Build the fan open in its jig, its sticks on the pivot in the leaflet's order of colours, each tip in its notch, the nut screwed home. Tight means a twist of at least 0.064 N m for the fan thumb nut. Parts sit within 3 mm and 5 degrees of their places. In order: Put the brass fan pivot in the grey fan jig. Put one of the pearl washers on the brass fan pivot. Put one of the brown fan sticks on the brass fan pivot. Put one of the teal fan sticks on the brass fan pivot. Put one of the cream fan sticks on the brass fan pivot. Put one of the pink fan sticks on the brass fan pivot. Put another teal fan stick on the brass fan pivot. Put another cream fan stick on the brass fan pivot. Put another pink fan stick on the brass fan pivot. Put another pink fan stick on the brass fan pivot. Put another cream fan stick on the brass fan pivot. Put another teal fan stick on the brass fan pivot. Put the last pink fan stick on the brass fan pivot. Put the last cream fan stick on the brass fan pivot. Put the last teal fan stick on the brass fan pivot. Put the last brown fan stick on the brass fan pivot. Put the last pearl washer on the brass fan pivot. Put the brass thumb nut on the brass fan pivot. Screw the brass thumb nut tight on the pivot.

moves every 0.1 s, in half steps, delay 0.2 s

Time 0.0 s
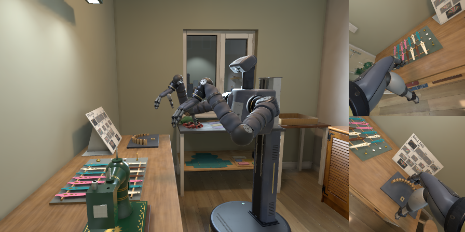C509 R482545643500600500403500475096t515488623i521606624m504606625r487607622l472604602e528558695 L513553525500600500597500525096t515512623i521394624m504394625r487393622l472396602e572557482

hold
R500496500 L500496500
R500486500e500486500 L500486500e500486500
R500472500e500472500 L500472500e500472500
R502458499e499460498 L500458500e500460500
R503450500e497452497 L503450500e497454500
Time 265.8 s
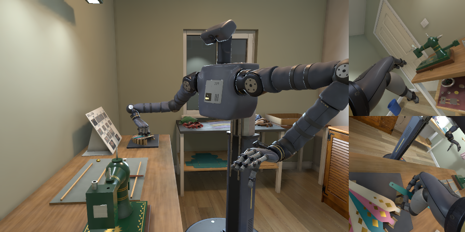C509 R445596631499600501581501441007t517530606i518561608m506544571r490540563l479539557e500543649 L555576421440570460558572538096t515512623i521394624m504394625r487393622l472396602e632495419

R508500525500494500500e504480515
R516500547500490500500e509458529
R523498567502486499500e511444535
R526498577500484500500e511442532
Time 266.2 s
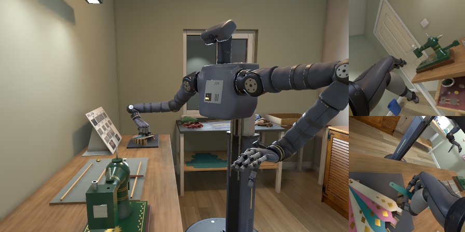C509 R446596633499600500582501443007t517530606i518561608m506544571r490540563l479539557e500542650 L555576421440570460558572539096t515512623i521394624m504394625r487393622l472396602e632495419

R523500574500484500500e512444527
R518500555500488500500e507460518
R510500534e503476510
R504500515502496499500
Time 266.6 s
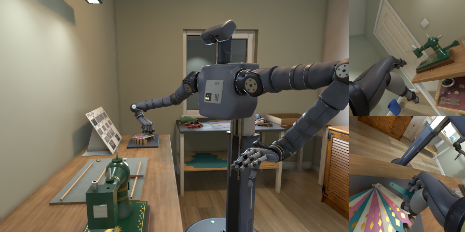C509 R451596649499600500588501453007t517530606i518561608m506544571r490540563l479539557e503530657 L556576421440570460558572538096t515512623i521394624m504394625r487393622l472396602e632495419

hold
hold
R500502500
R498506501503500497500
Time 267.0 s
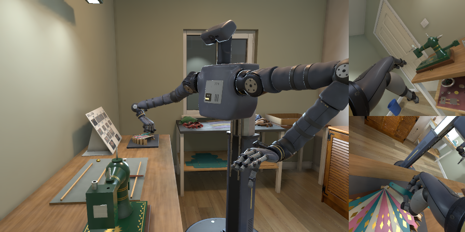C509 R453596653499600501590501456007t517530606i518561608m506544571r490540563l479539557e503527658 L555576421440570460558572539096t515512623i521394624m504394625r487393622l472396602e632495419

R497508503505500496500
R497510503503500495500e482486497
R497508503503500495500e480478498
R498506504e482478500
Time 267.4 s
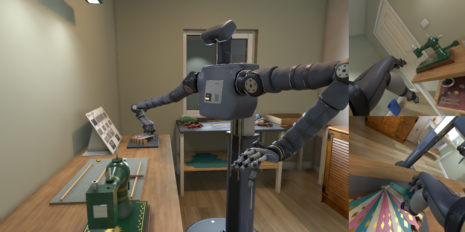C509 R452597654501600502590501456007t517530606i518561608m506544571r490540563l479539557e501526658 L556576421440570460558572538096t515512623i521394624m504394625r487393622l472396602e632495419

R501506502502500499500e492490499
R500506500
R500508500
R500508500
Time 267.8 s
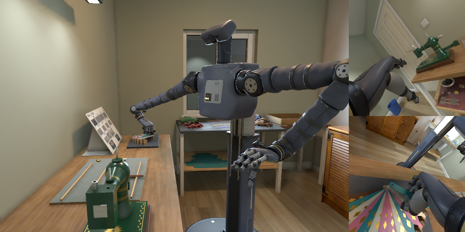C509 R452599654503600504590499456007t517530606i518561608m506544571r490540563l479539557e498523658 L555576421440570460558572538096t515512623i521394624m504394625r487393622l472396602e632495419

R500506500
R500506500
R500506500
R500508500
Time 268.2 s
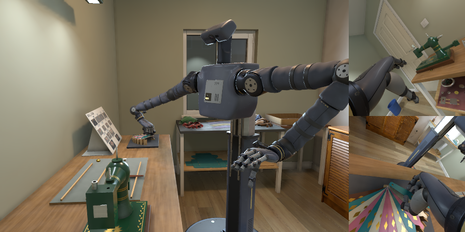C509 R452600654503600504590499456007t517530606i518561608m506544571r490540563l479539557e497523657 L555576421440570460558572538096t515512623i521394624m504394625r487393622l472396602e632495419

R500508500
R500506500
R500506500
R500506500
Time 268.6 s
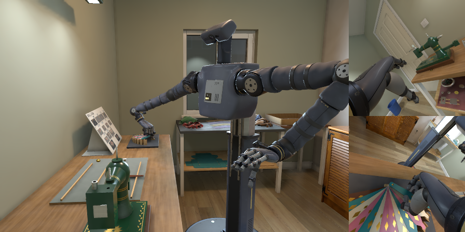C509 R452602654503600504590499456007t517530606i518561608m506544571r490540563l479539557e497524657 L555576421440570460558572538096t515512623i521394624m504394625r487393622l472396602e632495419

R500504500
hold
hold
R502500499
